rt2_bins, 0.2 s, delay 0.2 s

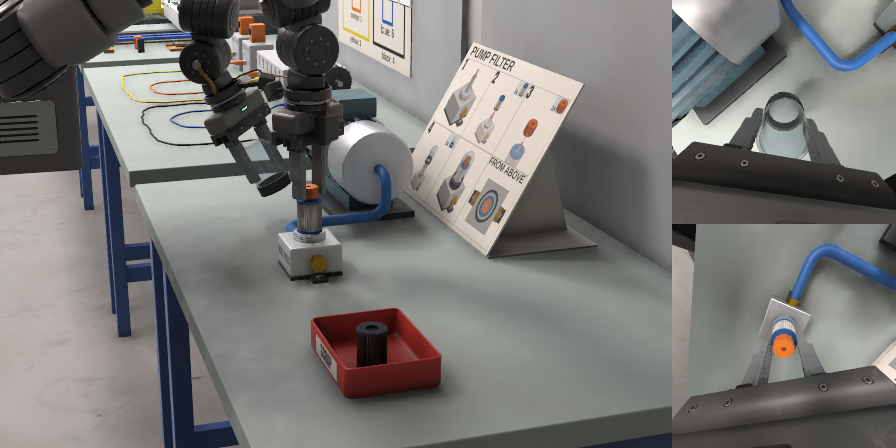R 456 -99 129, 0 0 -100, 78 63 0, 35. L 433 165 92, 43 -11 -90, -70 -66 -25, 57. Base. Camera 138 -1658 596, 21 93 -31, 97 -23 -1

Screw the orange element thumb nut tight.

0 128 128 128 128 128 128 254 128 128 128 128 128 128 145 128 128 128
